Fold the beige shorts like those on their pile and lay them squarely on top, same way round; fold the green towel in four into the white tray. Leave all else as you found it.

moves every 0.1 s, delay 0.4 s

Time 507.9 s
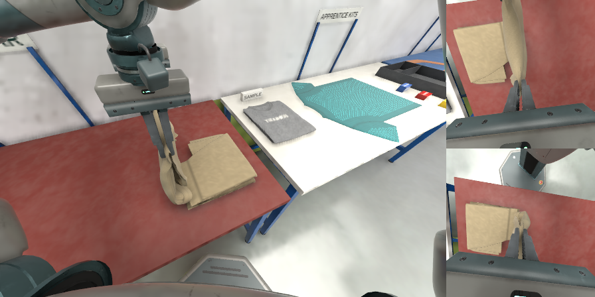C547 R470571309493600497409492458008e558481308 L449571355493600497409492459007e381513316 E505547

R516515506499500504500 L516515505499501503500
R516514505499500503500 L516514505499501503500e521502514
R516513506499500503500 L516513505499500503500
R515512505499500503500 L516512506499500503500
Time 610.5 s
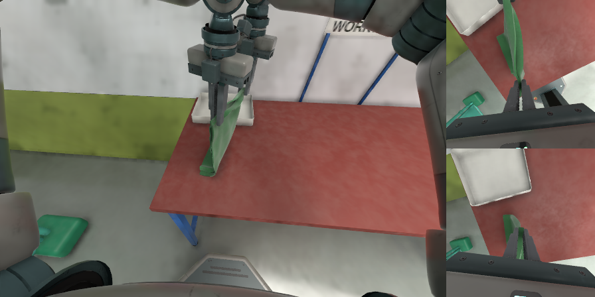C547 R520565381494600503587507451013e586506322 L496565337494600503587507451007e416490320 E505547

R503477507501515501500 L483478523501515501500
R503478507501515501500 L484479525502516502500
R503479508502516501500 L484480528502516502500
R503481508502516501500 L485480530502516501500
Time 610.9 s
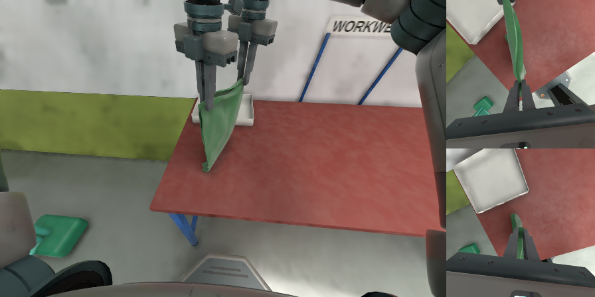C547 R519557383495600504579507439013e583502321 L489557344494600504579507439007e410490319 E505547

R504482508502517501500 L486481531502516501500
R504483508502517501500 L487483532502517502500e502505504
R504484508502516501500 L489485532502517502500
R504486508502516501500 L490486532502517502500
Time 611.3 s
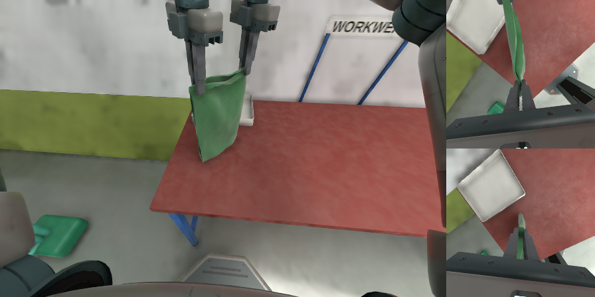C547 R520550386495600506566508425013e580499320 L483550354494600507566509425007e408492319 E505547

R504487508502515501500 L491487532503516501500
R504490508502515501500 L493489531503515501500
R504491507503514501500 L494491530503514501500
R503492507503513501500 L495493530503513501500
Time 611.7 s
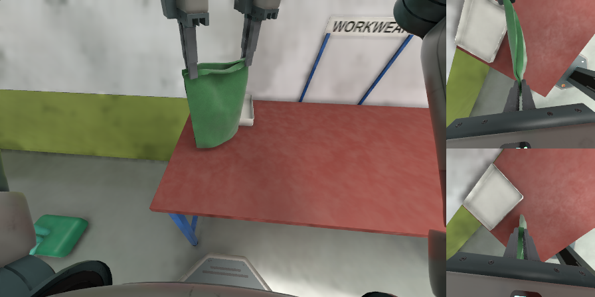C547 R521544390495599510549511414013e577497319 L478544365494599509549511414007e409494321 E505547

R503493508503513500500 L496493529503513501500e509505506
R502494508502512500500 L497493529503513501500e510504506
R502494508503512500500 L498494528503512501500e511504506
R502494508503511501500 L498495528504512501500e511505507
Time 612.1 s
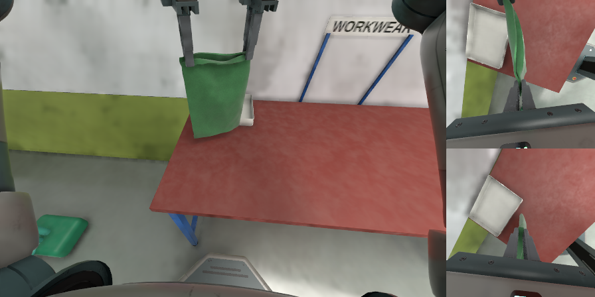C547 R522541393496599513533514407012e575495318 L476540376495599512533513406007e411496323 E505547

R503495508503511501500 L499496527504511501500
R502496508503510500500 L500495526504511501500
R502496508503510500500 L501496525503510500500
R501497508503509500500 L501496524503510500500
